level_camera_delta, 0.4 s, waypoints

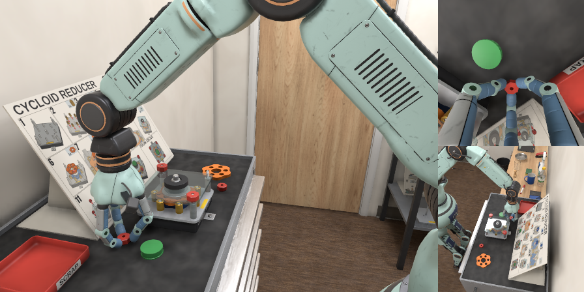R -185 405 542, 0 100 0, -100 0 -2, 19, tips 0 -17 146, 17 8 146, -13 9 144. Base. Camera 1380, 0 37 93, 100 0 0

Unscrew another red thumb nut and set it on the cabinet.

R500500500500500500502t500498500i502501500m498501500 B500500500
